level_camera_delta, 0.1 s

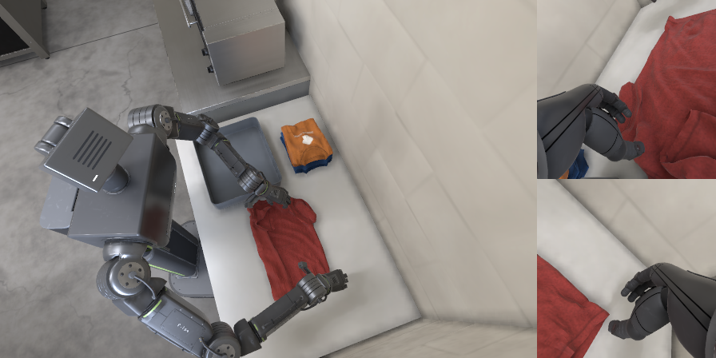R 165 1112 93, 0 100 0, 94 0 34, 37, tips 13 15 105, 18 64 105, 3 64 105, -10 64 102, -23 66 92. L -20 1122 373, 0 100 0, -98 0 21, 37, tips 13 -15 105, 17 -64 105, 3 -64 105, -10 -65 102, -23 -66 92. Base. Camera 1208, -5 92 40, 100 5 0

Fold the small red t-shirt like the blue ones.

R511513504499501499501t500500500i500500500m500500500r500500500l500500500 L483516496500499501501t500501500m500500500r500500500l500500500 B500500500
